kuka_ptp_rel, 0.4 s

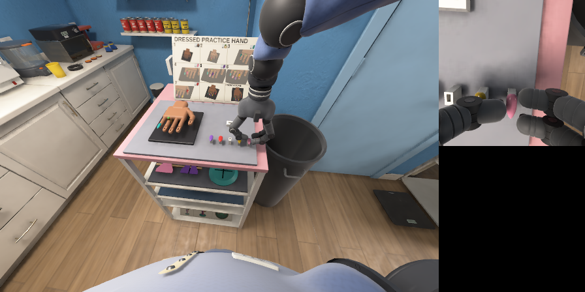R joints 137 30 -119 136 -60 25 -73, 518 -100 43, 0 0 -100, -9 -100 0, 11, tips 0 -17 159, 15 16 160, -15 16 160. Torso joints 478. Camera 134 -2 432, 67 2 -74, 3 -100 0

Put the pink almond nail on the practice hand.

PTP_REL {A1 -0.34, A2 -0.05, A3 -0.08, A4 0.12, A5 0.05, A6 -0.45, A7 0.10}
GRIP(9.2)
SET_thumb({thumb_x 0.0, thumb_y 2.4, thumb_z 0.0})
SET_index({index_x 0.0, index_y -2.4, index_z 0.0})
SET_middle({middle_x 0.0, middle_y -1.9, middle_z 0.6})
